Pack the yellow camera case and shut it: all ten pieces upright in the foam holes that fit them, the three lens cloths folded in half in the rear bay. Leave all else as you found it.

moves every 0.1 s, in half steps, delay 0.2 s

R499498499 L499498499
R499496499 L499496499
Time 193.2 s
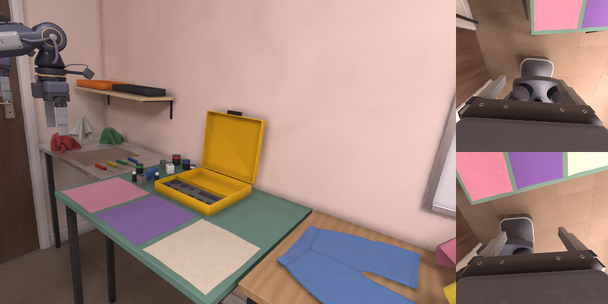C516 R383543429500600500570500429110e328502376 L310531478500600500570500429110e239504470

R499488499e500488500 L499488499e500488500
R499476499e500476500 L499478499e500476500
R499464499e500464500 L499464499e499464501
R499456499e500460503 L497456500e500460500
R497448500e500456503 L497446500e504456499
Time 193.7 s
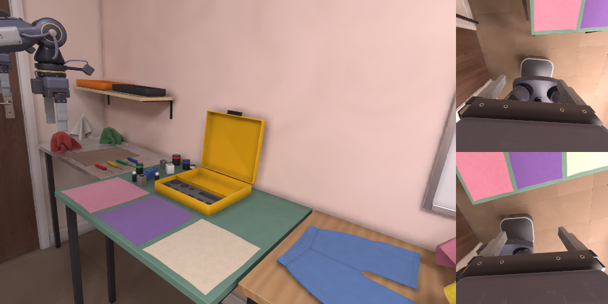C516 R383539429500600500570500429110e328498376 L310526478500600500570500429110e239500470

R497444500e500456503 L497446497e506456500
R499448499e500456503 L499448499e503456500
R499456499e499458501 L499456499e501458501
R499456499e500456500 L499456499e500456500
R497454497e500456500 L499456499e500456500
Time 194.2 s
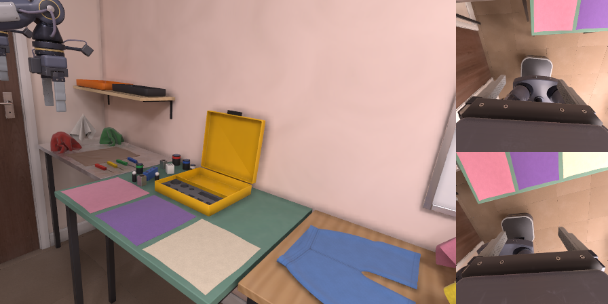C516 R383526429500600500570500429110e328487376 L310513478500600500570500429110e240488470

R497456497e500456500 L499456499e500456500
R497456500e499456501 L497456497e500456500
R499454499e500456503 L496454499e500456500
R499456499e500456500 L497456500e500456500
R499454499e500456500 L499454499e501456501
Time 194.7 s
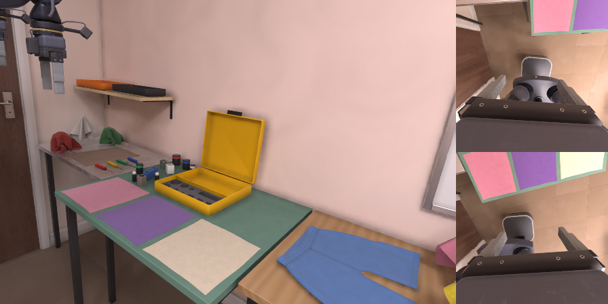C516 R383515429500600500570500429110e328476376 L310502478500600500570500429110e240477470

R499456499e501456501 L499456499e501456501
R499456499e500456500 L499456499e500456500
R497456500e500454500 L497456500e500454500
R496456499e500456500 L497456497e500456500
R497454497e499456501 L497454497e500456500
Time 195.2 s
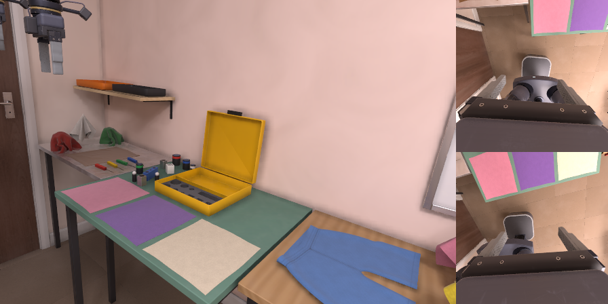C516 R383504429500600500570500429110e328464376 L310491478500600500570500429110e240466470

R499456499e500456500 L499456499e500456500
R499462499e500456500 L499462499e497456500
R499472499e500462497 L497474500e494462500
Re499478499 L496486499e496480501
hold
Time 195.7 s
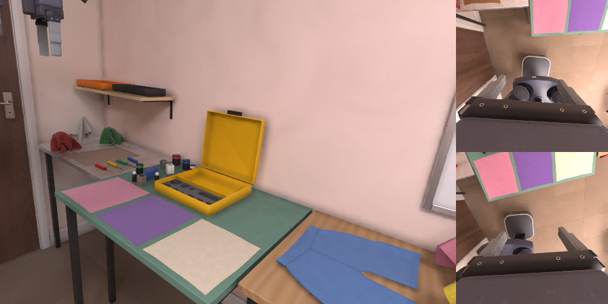C516 R383494429500600500570500429110e328453376 L310481478500600500570500429110e239455470

hold
R497496500
hold
hold
L499498499 B502498501
B506492502
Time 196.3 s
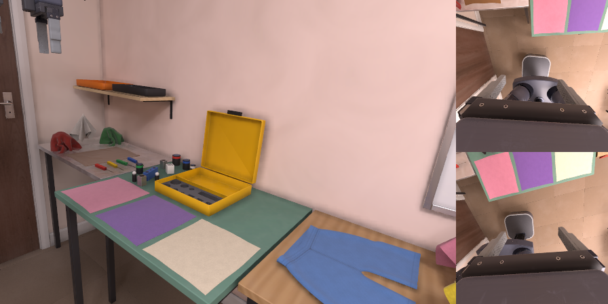C516 R383494429500600500570500429110e328452376 L310481478500600500570500429110e239454470

B512483504
R504500496 B519474507
B525466509
B530460511
B535455513
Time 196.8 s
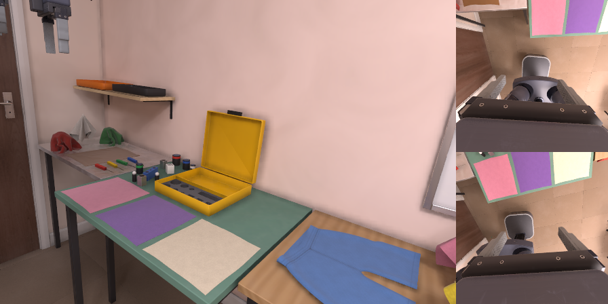C516 R392493429500600500571500430110e341452375 L318481477500600500571500430110e250454468

B539450514
B542445515
B543442516
B544442516
B543444515
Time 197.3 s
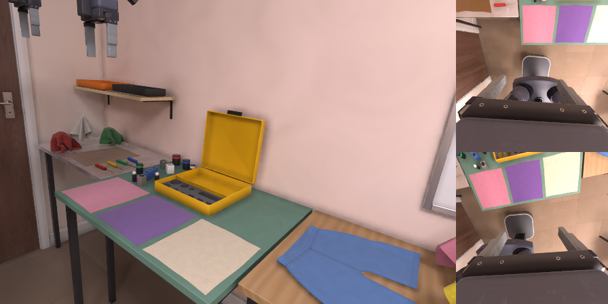C516 R422493431500600500575500434110e374452375 L346481476500600500575500433110e279454463

B542445515
B539448514
B535454512
B531459511
B526465510
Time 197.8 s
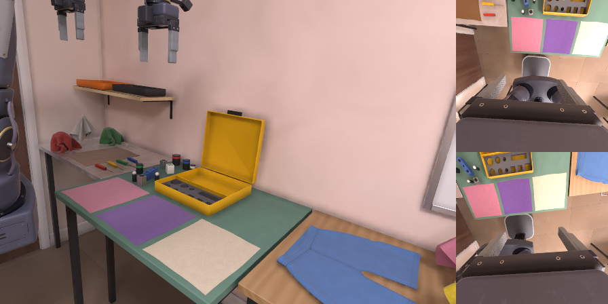C516 R455494435500600500578500438110e409452376 L377481476500600500578500437110e309454459

B519474507
B514482505
B507490503
hold
hold
